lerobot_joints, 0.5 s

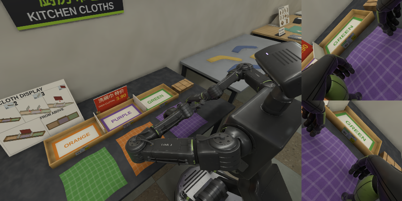R joints 81 41 -97 133 -140 81 -94, 392 -81 44, -1 1 -100, 98 20 0, 45, tips 15 17 124, 21 77 126, 4 77 126, -12 78 122, -27 79 110. L joints 67 42 -82 134 35 -88 77, 391 89 44, 1 0 -100, -98 20 -1, 46, tips 15 -16 124, 21 -77 125, 4 -78 125, -12 -78 122, -27 -80 109. Torso joints 351. Base. Camera -22 559 764, 61 -44 -66, -60 -80 -2
{"right_j1.pos": 81.3, "right_j2.pos": 40.6, "right_j3.pos": -96.8, "right_j4.pos": 133.1, "right_j5.pos": -140.2, "right_j6.pos": 81.1, "right_j7.pos": -93.6, "right_grip.pos": 47, "right_thumb_x.pos": 15.3, "right_thumb_y.pos": 16.8, "right_thumb_z.pos": 124.4, "right_index_x.pos": 21.0, "right_index_y.pos": 76.7, "right_index_z.pos": 125.8, "right_middle_x.pos": 4.0, "right_middle_y.pos": 77.5, "right_middle_z.pos": 125.8, "right_ring_x.pos": -12.4, "right_ring_y.pos": 78.2, "right_ring_z.pos": 121.7, "right_little_x.pos": -27.5, "right_little_y.pos": 79.4, "right_little_z.pos": 109.6, "left_j1.pos": 66.7, "left_j2.pos": 41.9, "left_j3.pos": -82.1, "left_j4.pos": 134.3, "left_j5.pos": 35.3, "left_j6.pos": -88.3, "left_j7.pos": 77.4, "left_grip.pos": 48, "left_thumb_x.pos": 14.8, "left_thumb_y.pos": -16.3, "left_thumb_z.pos": 124.4, "left_index_x.pos": 20.9, "left_index_y.pos": -77.0, "left_index_z.pos": 124.9, "left_middle_x.pos": 3.7, "left_middle_y.pos": -77.6, "left_middle_z.pos": 124.8, "left_ring_x.pos": -12.2, "left_ring_y.pos": -77.9, "left_ring_z.pos": 121.9, "left_little_x.pos": -27.4, "left_little_y.pos": -79.7, "left_little_z.pos": 109.3, "t1.pos": 350.9, "forward.pos": 0.0, "left.pos": 0.0, "turn_left.pos": 0.0}

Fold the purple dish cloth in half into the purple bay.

{"right_j1.pos": 77.2, "right_j2.pos": 39.5, "right_j3.pos": -99.8, "right_j4.pos": 131.7, "right_j5.pos": -147.6, "right_j6.pos": 79.7, "right_j7.pos": -92.1, "right_grip.pos": 47, "right_thumb_x.pos": 15.5, "right_thumb_y.pos": 16.5, "right_thumb_z.pos": 124.5, "right_index_x.pos": 21.0, "right_index_y.pos": 76.9, "right_index_z.pos": 125.8, "right_middle_x.pos": 4.1, "right_middle_y.pos": 77.7, "right_middle_z.pos": 125.8, "right_ring_x.pos": -12.4, "right_ring_y.pos": 78.0, "right_ring_z.pos": 121.7, "right_little_x.pos": -27.4, "right_little_y.pos": 79.3, "right_little_z.pos": 109.6, "left_j1.pos": 62.5, "left_j2.pos": 42.9, "left_j3.pos": -84.7, "left_j4.pos": 133.3, "left_j5.pos": 28.7, "left_j6.pos": -85.6, "left_j7.pos": 78.5, "left_grip.pos": 47, "left_thumb_x.pos": 14.7, "left_thumb_y.pos": -16.2, "left_thumb_z.pos": 124.2, "left_index_x.pos": 20.9, "left_index_y.pos": -77.0, "left_index_z.pos": 124.8, "left_middle_x.pos": 3.7, "left_middle_y.pos": -77.6, "left_middle_z.pos": 124.8, "left_ring_x.pos": -12.1, "left_ring_y.pos": -78.1, "left_ring_z.pos": 121.9, "left_little_x.pos": -27.7, "left_little_y.pos": -79.6, "left_little_z.pos": 108.9, "t1.pos": 350.8, "forward.pos": 0.0, "left.pos": 0.0, "turn_left.pos": 0.0}
